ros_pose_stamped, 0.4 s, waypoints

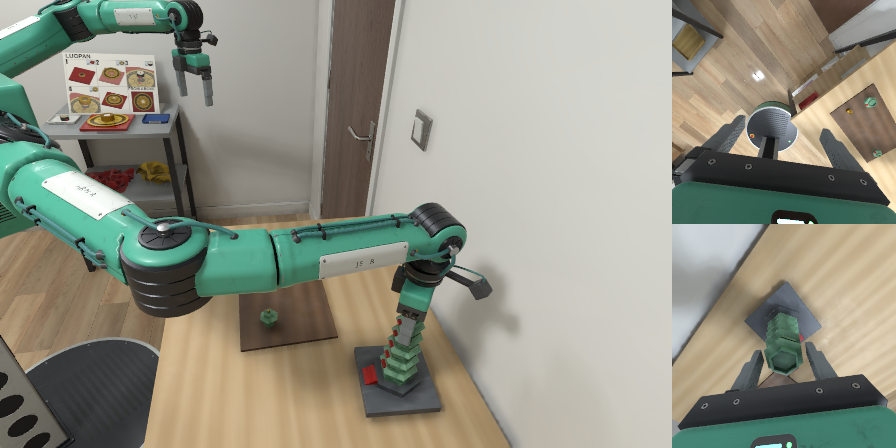R 405 -867 179, -1 0 -100, -97 -24 1, 62. L 578 -28 367, 0 0 -100, 0 -100 0, 110. Base. Camera -62 -1004 706, 68 47 -57, 61 -79 7
right_pose: {position: {x: 0.4047, y: -0.8666, z: 0.1794}, orientation: {x: 0.788, y: -0.616, z: -0.002, w: 0.004}}
right_gripper: {position: 0.0622}
left_pose: {position: {x: 0.5775, y: -0.0282, z: 0.3673}, orientation: {x: -1.000, y: 0.000, z: 0.001, w: 0.001}}
left_gripper: {position: 0.1100}
base: {forward: 0.0000, left: 0.0000, turn_left: 0.000}

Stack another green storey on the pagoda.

right_pose: {position: {x: 0.4122, y: -0.8485, z: 0.2220}, orientation: {x: 0.788, y: -0.616, z: -0.002, w: 0.003}}
right_gripper: {position: 0.0572}
left_pose: {position: {x: 0.5774, y: -0.0281, z: 0.3674}, orientation: {x: -1.000, y: 0.000, z: 0.001, w: 0.000}}
